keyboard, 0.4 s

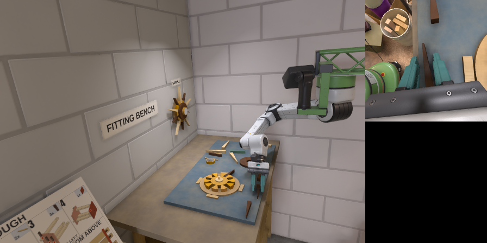R 294 637 944, -20 81 -55, -94 1 34, 29. Base. Camera 679, -3 28 96, 100 9 0

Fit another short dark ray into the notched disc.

> f3
